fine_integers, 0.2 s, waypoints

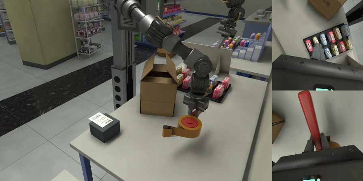R 589 -432 898, 0 0 -100, 97 -23 0, 22. L 581 56 1142, -24 -29 -93, -77 64 0, 0. Base. Camera 730 -1242 1494, -44 75 -49, 86 51 0
58900,-43196,89812,-24641,-19440,4,2190,58079,5576,114152,11845,-25152,2306,0,0,0,0

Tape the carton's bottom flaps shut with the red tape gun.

59080,-43264,89986,-24715,-19477,145,0,58781,6057,113810,11794,-25064,2346,0,-2045,42,-465
